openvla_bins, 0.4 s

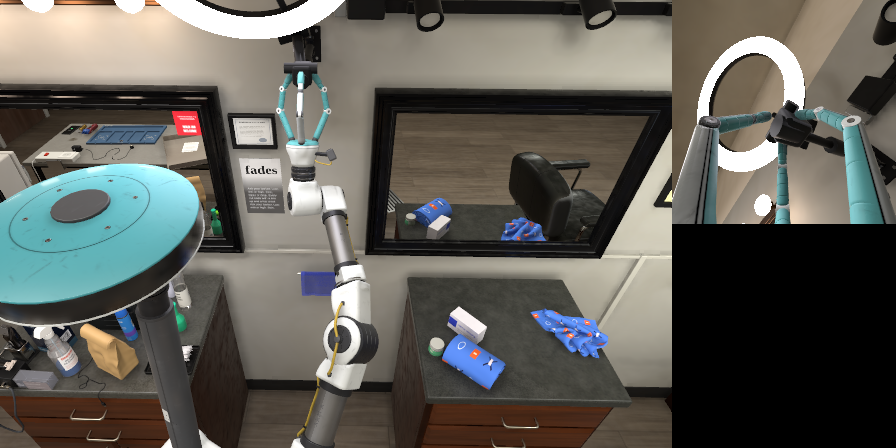R -77 -335 936, 2 -95 -32, 2 -32 95, 43, tips 0 -28 198, 25 11 198, -26 12 198. Camera 2164, 0 -79 -61

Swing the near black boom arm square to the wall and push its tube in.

128 120 139 128 128 128 42 128 127 128 128 128 128 128 129 128
